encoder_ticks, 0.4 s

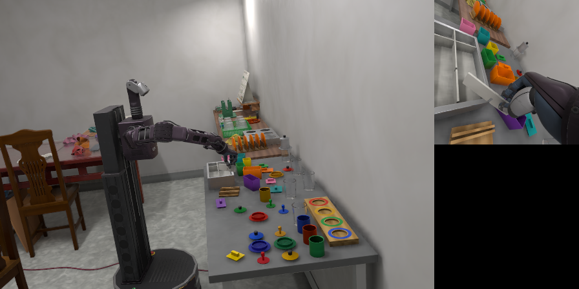R joints 110 46 -126 95 116 -29 -20, 550 -136 127, 4 5 -100, 61 79 6, 0, tips 12 32 104, 20 44 106, 5 45 105, -8 34 48, -18 34 43. Torso joints 616. Base. Camera 767 -2028 752, -14 96 -25, 99 11 -11
3301,2574,612,3129,3371,1723,1823,0,12,32,104,20,44,106,5,45,105,-8,34,48,-18,34,43,616,0,0,2048

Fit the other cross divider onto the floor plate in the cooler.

3339,2569,588,3269,2890,1709,2488,0,14,43,100,19,39,104,5,40,103,-9,35,47,-18,36,43,617,0,0,2048
